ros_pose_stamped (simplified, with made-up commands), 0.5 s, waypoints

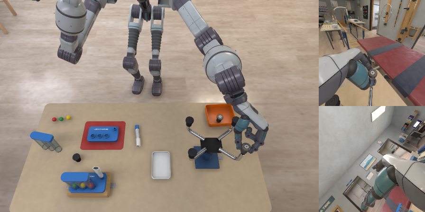R 737 -129 597, 75 64 17, 59 -76 27, 119, tips 21 -14 152, 30 130 154, 6 130 155. L 1077 583 257, 55 -9 -83, -17 -99 -1, 7, tips 20 -39 153, 24 -79 155, 9 -55 81. Base. Camera 1459 323 1019, -56 -8 -82, -13 99 -1
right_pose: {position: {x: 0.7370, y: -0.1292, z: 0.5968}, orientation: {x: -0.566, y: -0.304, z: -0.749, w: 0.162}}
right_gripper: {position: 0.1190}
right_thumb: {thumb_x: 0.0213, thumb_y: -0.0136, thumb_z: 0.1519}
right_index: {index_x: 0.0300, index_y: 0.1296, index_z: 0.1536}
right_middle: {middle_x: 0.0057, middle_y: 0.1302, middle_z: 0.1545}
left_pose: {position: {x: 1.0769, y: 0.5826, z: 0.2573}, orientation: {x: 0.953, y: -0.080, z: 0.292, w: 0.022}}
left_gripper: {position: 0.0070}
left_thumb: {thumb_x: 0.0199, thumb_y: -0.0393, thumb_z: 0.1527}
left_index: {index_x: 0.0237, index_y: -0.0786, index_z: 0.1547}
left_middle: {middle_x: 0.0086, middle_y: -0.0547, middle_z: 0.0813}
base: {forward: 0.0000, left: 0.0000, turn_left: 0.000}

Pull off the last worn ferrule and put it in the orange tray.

right_pose: {position: {x: 0.7384, y: -0.1286, z: 0.5959}, orientation: {x: -0.566, y: -0.304, z: -0.749, w: 0.162}}
left_pose: {position: {x: 0.9991, y: 0.6053, z: 0.2945}, orientation: {x: 0.954, y: -0.076, z: 0.291, w: 0.020}}
left_gripper: {position: 0.0000}
left_thumb: {thumb_x: 0.0249, thumb_y: -0.0633, thumb_z: 0.1447}
left_index: {index_x: 0.0276, index_y: -0.0538, index_z: 0.1454}
left_middle: {middle_x: 0.0085, middle_y: -0.0557, middle_z: 0.0792}
base: {forward: 0.0001, left: 0.0001, turn_left: 0.000}
